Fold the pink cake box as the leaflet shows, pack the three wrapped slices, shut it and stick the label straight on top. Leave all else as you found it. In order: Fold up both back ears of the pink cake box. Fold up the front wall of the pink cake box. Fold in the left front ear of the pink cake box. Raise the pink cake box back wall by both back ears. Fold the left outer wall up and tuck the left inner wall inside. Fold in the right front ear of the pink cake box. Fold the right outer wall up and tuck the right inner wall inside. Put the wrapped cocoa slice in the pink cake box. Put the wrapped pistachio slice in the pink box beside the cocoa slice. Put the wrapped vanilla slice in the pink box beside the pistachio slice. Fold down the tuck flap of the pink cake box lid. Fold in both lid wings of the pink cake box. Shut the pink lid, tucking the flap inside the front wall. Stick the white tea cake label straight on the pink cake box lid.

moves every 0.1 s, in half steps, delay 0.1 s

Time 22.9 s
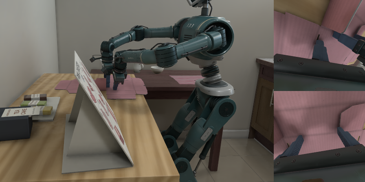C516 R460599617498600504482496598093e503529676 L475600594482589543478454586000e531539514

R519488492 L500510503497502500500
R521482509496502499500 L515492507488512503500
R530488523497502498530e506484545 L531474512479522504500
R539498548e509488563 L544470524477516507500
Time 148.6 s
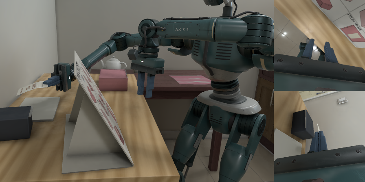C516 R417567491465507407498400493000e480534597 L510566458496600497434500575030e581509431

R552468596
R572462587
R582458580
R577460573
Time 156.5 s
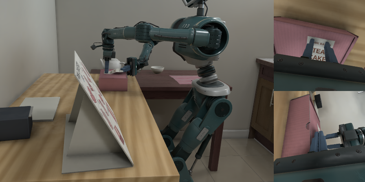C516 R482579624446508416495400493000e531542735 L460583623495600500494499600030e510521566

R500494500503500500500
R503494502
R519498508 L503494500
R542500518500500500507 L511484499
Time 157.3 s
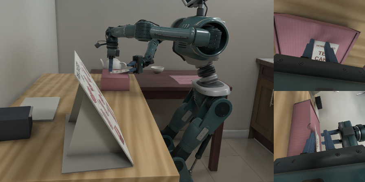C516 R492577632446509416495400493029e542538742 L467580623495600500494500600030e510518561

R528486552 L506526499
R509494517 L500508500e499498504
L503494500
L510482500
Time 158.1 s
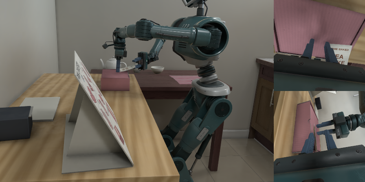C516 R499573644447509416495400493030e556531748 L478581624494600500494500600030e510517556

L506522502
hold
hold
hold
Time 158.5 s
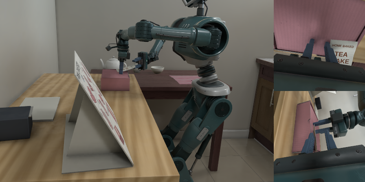C516 R499573644447509416495400493030e556531748 L481584624494600500493500600030e510518556

hold
R498500499
hold
hold
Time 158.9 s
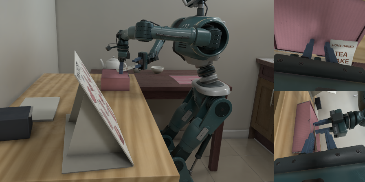C516 R499573643447509416495400493030e556531748 L481584624495600500493500600030e510518556

hold
R500506500500500500484
R500510500500500500470
R500510500
R499508502
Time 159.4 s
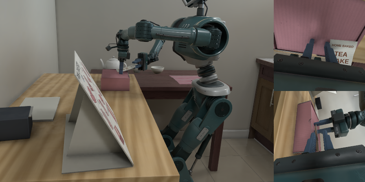C516 R499575643447508416495400493016e556531748 L481584624495600500493500600030e510518556

hold
hold
hold
R498482499 L490470490e502478494
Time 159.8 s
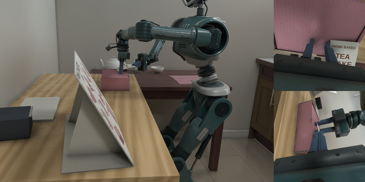C516 R499575644447509416495400493000e555532748 L481584624495600500493500600030e510518556

R497464495500502500500 L477440477
R484470478500504500500 L455436457
R469486458500508500500e447516484 L437456438
R458496447500508500500 L426466429
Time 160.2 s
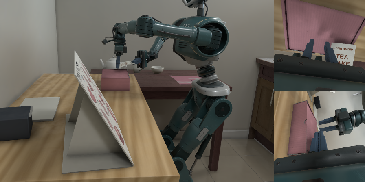C516 R495570639444508417495400493000e552532747 L472573616495600500494500600030e511513551

R459500445500510500500 L430468433
R461498446500510500500 L458480460
R464498452500510500500 L484492485
R477500472 L498500499
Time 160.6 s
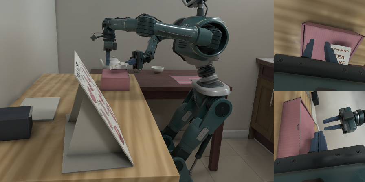C516 R487570627439508421495400493000e536537739 L463569607495600500494500600030e511512548

R492500491
hold
hold
hold
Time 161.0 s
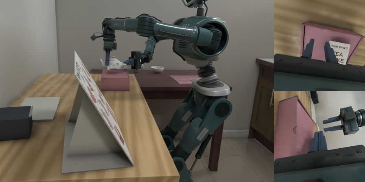C516 R486570626438508422495400493000e534538738 L463569607495600500494500600030e511512548

hold
hold
L500502503
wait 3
R494518498500504500500 L503508532
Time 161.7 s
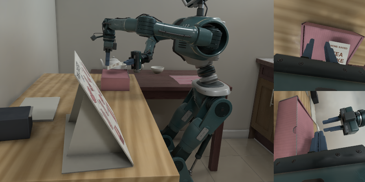C516 R486570626438508422495400493000e534538738 L463569607495600500494500600030e511512548

R491534498500506500500 L504516564
R493540499 L505522578e494508569
R497534500 L503524571e497508569
R500528500 L502540550
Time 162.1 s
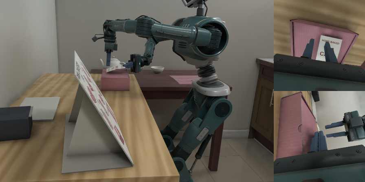C516 R484575626436508423495400494000e533541736 L463572617495600500494500600030e510514558

R500522500 L502556527
L500556510
R500504500 L499544502
L500524500
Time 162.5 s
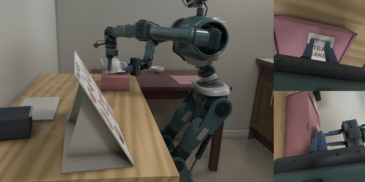C516 R484580626436508423495400494000e532543735 L463583625495600500493500600030e510520565

R500500500500500500513
R500498500
R500496500
R500496500e496490499
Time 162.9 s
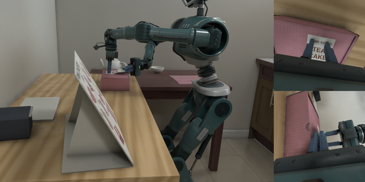C516 R485579626436507423495400494012e532543735 L463583625495600500493500600030e510521565

R500498500
hold
R503500500
R522500502
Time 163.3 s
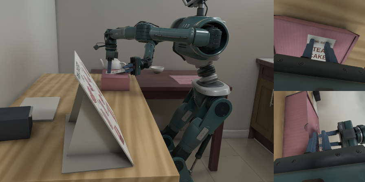C516 R485578626436508423495400494013e532542735 L463583625495600500493500600030e510520565

R542500505501500498507
R551502507500494500500
R547508508500488500529
R528524507500490500500
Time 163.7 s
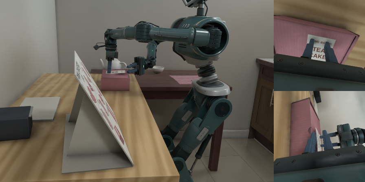C516 R492578627437508422495400493020e535542737 L463583625495600500493500600030e510520565

R512546504
R502556501505496491500
R494558501
R493558502
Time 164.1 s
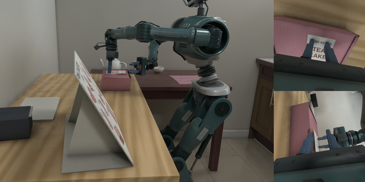C516 R494577627440501420502400497037e537543738 L464583625494600500493500600030e510521565

hold
hold
hold
hold
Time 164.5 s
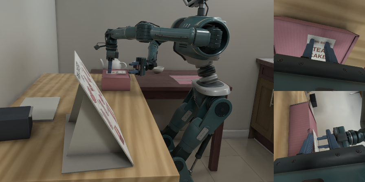C516 R494577627440500420503400498038e537544738 L464583625494600500493500600030e510521565

hold
hold
hold
hold
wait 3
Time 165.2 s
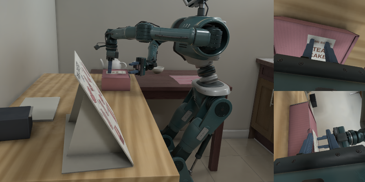C516 R494577627440500420503400498038e537544738 L464583625494600500493500600030e510521565

hold
hold
hold
hold
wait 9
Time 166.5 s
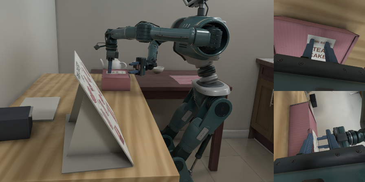C516 R494577627440500420503400498038e537544738 L464583625494600500493500600030e510521565

hold
hold
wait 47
R500538503
R502518504
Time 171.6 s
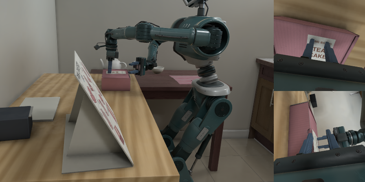C516 R494577627440500420503400498038e537544738 L464583625494600500493500600030e510521565

R503508505e505478509
R506502505507498488500
R515504507
R523514506
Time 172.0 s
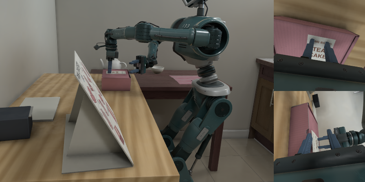C516 R495575627441507419497400494044e538540740 L464583625495600500493500600030e510521565

R516528502
R506540499
R497540500
R492530501
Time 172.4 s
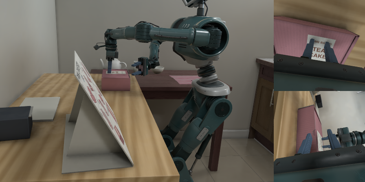C516 R498581628441509419495400493044e538543739 L464583625495600500493500600030e510520565

R487516500
R484506498
R486502499
R493502499
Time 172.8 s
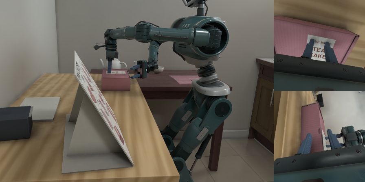C516 R496584628442509419495400493044e537544738 L464583625495600500493500600030e510520565

hold
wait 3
R500504500
hold
hold
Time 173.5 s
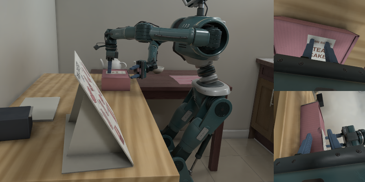C516 R495584628441509419495400493044e537544738 L464583625495600500493500600030e510520565

hold
R494502498 L504510498
R491502498 L511510499
L516510499
R497500500 L518510499
